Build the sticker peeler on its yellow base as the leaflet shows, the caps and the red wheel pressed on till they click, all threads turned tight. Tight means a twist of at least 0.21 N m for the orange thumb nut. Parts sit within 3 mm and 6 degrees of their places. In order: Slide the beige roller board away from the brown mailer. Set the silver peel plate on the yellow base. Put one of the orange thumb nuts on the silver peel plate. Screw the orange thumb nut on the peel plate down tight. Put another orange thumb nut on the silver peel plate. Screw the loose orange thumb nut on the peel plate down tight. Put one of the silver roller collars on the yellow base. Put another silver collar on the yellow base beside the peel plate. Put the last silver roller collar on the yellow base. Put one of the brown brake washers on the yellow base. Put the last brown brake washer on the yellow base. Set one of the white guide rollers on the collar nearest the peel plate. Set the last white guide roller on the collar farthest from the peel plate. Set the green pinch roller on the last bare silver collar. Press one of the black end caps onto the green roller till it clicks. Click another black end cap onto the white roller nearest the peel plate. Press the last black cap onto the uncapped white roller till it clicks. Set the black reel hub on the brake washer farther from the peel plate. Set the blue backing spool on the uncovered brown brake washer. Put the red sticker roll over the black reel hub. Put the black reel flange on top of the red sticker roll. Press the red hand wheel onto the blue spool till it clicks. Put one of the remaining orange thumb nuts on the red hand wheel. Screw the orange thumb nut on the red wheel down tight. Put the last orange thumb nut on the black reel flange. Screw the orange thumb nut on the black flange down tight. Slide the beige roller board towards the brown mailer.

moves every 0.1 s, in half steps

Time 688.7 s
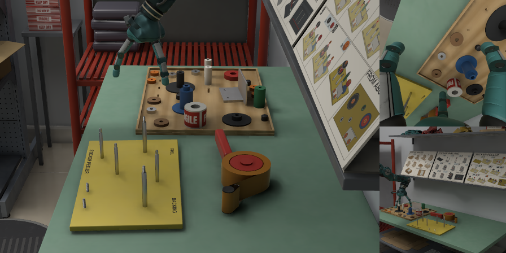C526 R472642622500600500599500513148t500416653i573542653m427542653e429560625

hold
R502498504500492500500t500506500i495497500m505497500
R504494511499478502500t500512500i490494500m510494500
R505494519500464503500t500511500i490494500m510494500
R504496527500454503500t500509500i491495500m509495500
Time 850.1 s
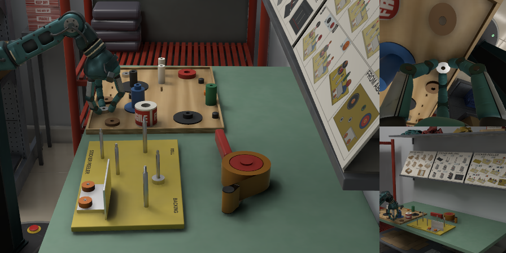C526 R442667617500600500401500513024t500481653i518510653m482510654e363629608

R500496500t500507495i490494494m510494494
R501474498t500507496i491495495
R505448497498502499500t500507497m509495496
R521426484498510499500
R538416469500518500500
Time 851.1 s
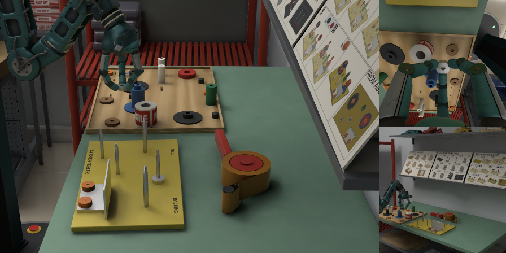C526 R459641597500600501411500546023t500481652i517510652m483510653e395631611

R544476402497536500500
R536480398498536499500
R529484395498534499500
R520488393498534499500
R513490392497534500500
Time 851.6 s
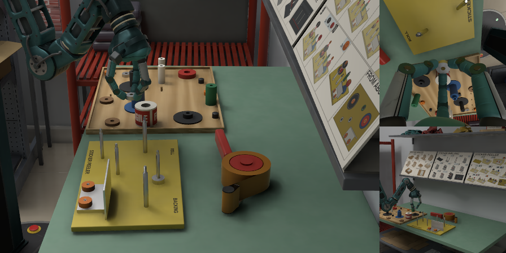C526 R466637570500600501429500571023t500481652i517510652m483510653e411627602

R506494391497532500500
R501496390497532500500
R494498390498530499500
R486500391498530499500
R479506396498530499500
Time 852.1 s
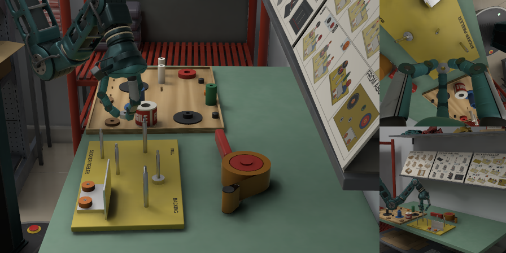C526 R465636541500600500452500588023t500481652i517510652m483510653e417622589

R476512403498528499500
R482526434497518500500
R489534466497508500500
R498528490
hold
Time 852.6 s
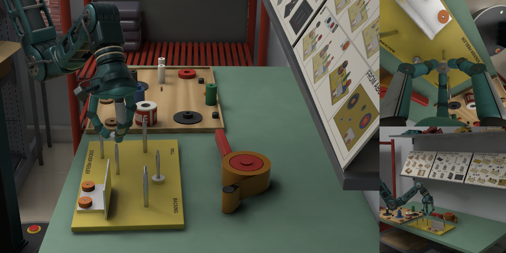C526 R461642529500600500462500592023t500481652i517510652m483510653e415621584

hold
hold
R497508503
R495520503
R496536502
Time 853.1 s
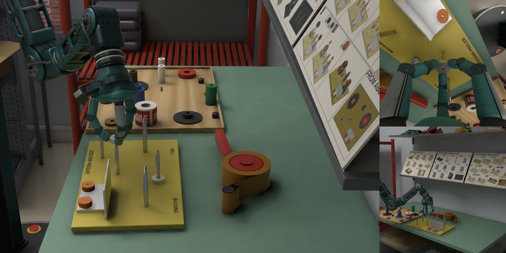C526 R461645530500600499462501592023t500481652i517510652m483510653e414622585

R499548502
R500556500
R500560500
R500558500
R500554500
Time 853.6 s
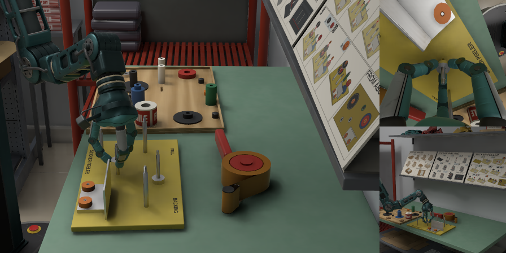C526 R461658530500600500462500592023t500481652i517510652m483510653e410625589

R499542502
R500530500
R500516500
hold
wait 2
Rt500503499i496497498m505497498
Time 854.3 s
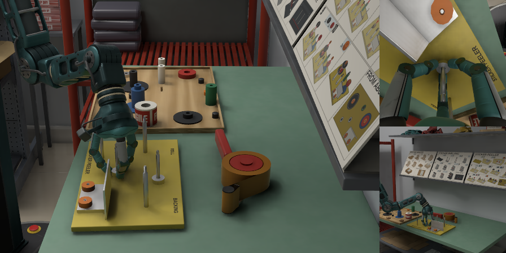C526 R461665530500600499462501592023t500481652i517510652m483510653e408626590

Rt500500499i499500500m501500500
Rt500499500i501500500m499500500
Rt500499500i501501500m499501500
Rt500498500i502501500m498501500
Rt500497500i502501500m498501500
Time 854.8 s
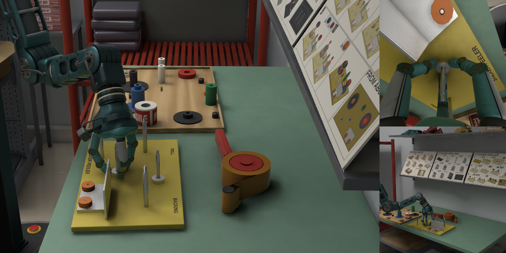C526 R461665530500600499462501592028t500479652i519511653m480511653e408626590

Rt500493500i506503500m494503500
hold
hold
Ri501501500
R500484500t500499500m500500499
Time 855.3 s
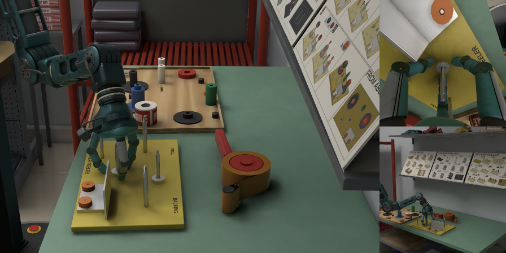C526 R461665530500600499462501592040t500472652i525514653m475514653e408626590

R500456500
R500424500
R500400500
R508394506
R521408522502496501500
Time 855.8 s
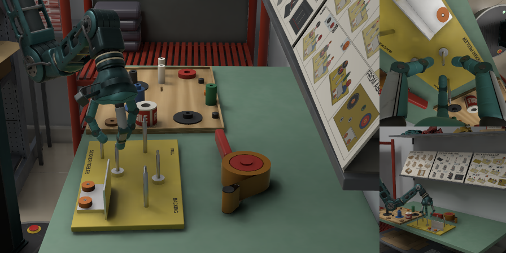C526 R462643531501600499461501592040t500472652i525514653m476514652e413623586

R539434547502492501500
R557464572502488501500
R565486591502486501500
R566494600502484501500
R561496603500484500500
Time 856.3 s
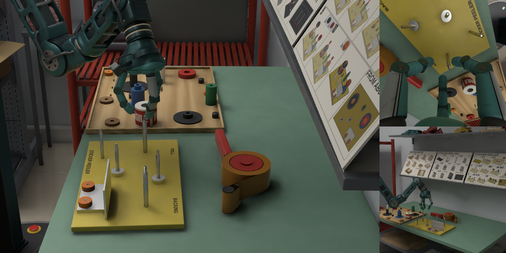C526 R477636551500600499451500587040t500472652i525514653m476514652e422620590

R554498605500484500500
R547500607500484500500
R542502611501484498500
R535502613503482500500
R529502614502482501500
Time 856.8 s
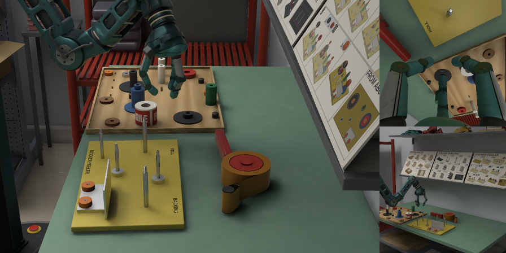C526 R488636579500600499438500579040t500472652i525514653m476514652e427621603

R523502614502484501500
R515504618501484498500
R508504617501484498500
R502504618500484500500
R495506617502484501500
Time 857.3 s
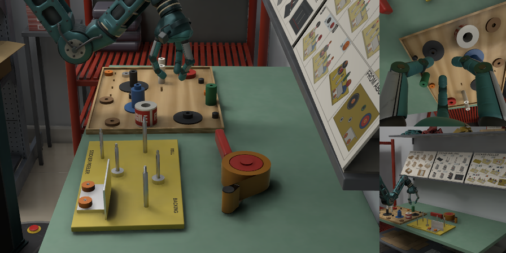C526 R491637610500600499428501569040t500472652i525514653m476514652e427621615

R488508616503482500500
R481508616503482500500
R475508614502482501500
R468510613502484501500
R462512611500484500500
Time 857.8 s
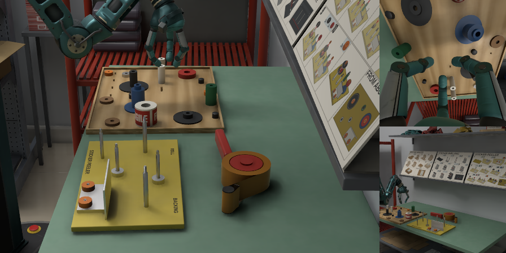C526 R485640639500600500418500557040t500472652i525514653m476514652e423622627

R456514608500484500500
R449516605502482501500
R442518600502482501500
R438520596503482500500
R433522592503484500500
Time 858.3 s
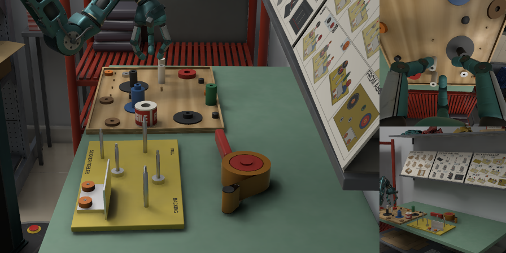C526 R471644666501600500410501544040t500472652i525514653m476514652e415623636

R428526589502484501500
R423536582502484501500
R425546573502484501500
R436552556500486500500
R455552536500490500500
